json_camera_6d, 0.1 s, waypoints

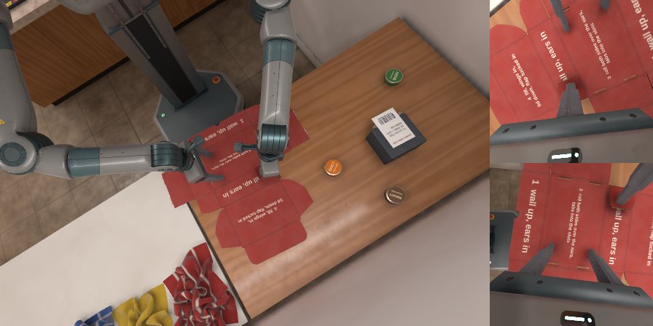R -108 11 964, 42 11 90, 43 85 -31, 88. L 62 27 917, -3 35 94, -13 -93 34, 0. Base. Camera 922, -16 -26 -95
{"right": {"position": [-0.108, 0.011, 0.964], "rotation": [0.795, -0.519, -0.313, 0.433, 0.848, -0.305], "gripper": 0.088}, "left": {"position": [0.062, 0.027, 0.917], "rotation": [-0.991, 0.117, -0.071, -0.134, -0.931, 0.341], "gripper": 0.000}, "base": [0.000, 0.000, 0.000]}

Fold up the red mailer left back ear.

{"right": {"position": [-0.107, 0.013, 0.974], "rotation": [0.791, -0.529, -0.306, 0.444, 0.842, -0.307], "gripper": 0.089}, "left": {"position": [0.063, 0.033, 0.932], "rotation": [-0.991, 0.131, -0.032, -0.134, -0.935, 0.329], "gripper": 0.000}, "base": [0.000, 0.000, 0.000]}
